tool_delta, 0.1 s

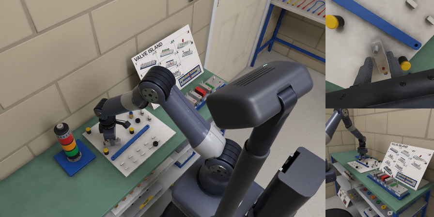R -233 1056 708, 0 100 1, 11 1 -99, 32. Base. Camera 1904, 0 76 65, 100 0 0

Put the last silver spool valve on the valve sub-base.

R500500515500500500500 B500500500
